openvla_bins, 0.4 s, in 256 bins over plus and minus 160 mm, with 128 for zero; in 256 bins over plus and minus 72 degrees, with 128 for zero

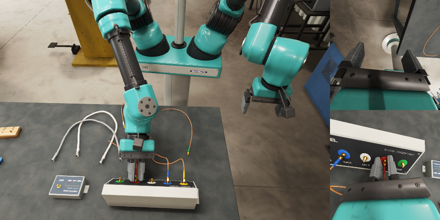R -84 190 597, -2 99 -12, -94 -6 -33, 15. L 305 -5 654, 1 67 74, -99 -10 10, 94. Camera 633, -1 -67 -74

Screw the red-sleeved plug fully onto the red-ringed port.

128 128 128 130 48 138 42 128 128 128 128 128 128 255
